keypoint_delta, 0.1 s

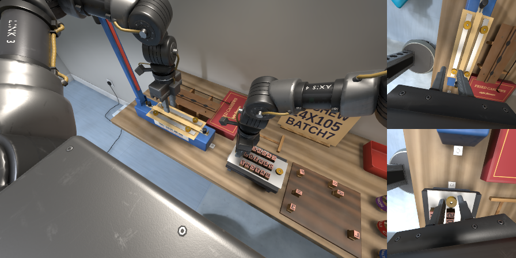R 178 550 311, 0 100 0, 26 0 97, 30. L -88 417 422, 0 100 0, 53 0 85, 27. Base. Camera 626, 0 80 60, 100 0 0

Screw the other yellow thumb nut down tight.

R500501500515500529485500472 L500500500 B500500500
